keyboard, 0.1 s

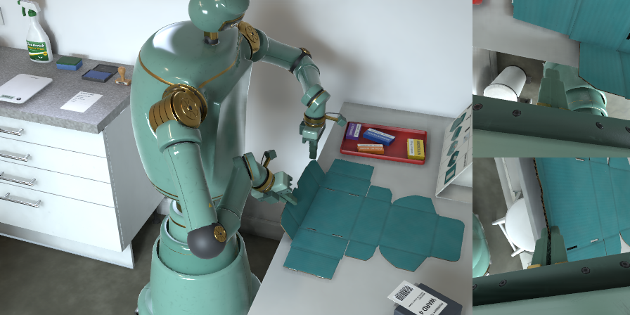R 142 1095 1415, 63 73 25, 77 -56 -31, 3. L 231 1103 1669, 2 100 1, -37 1 -93, 0. Base. Camera 1153, -1 55 83, 100 2 0

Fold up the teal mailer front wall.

R> d7 r3 s3 i3 j6 x3
